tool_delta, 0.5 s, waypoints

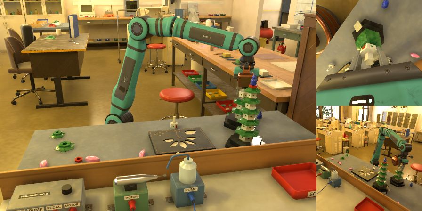R 413 449 1289, 0 100 0, 95 0 -32, 42. Camera 619, 0 37 93, 100 0 0

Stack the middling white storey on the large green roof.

R500500513501501499489
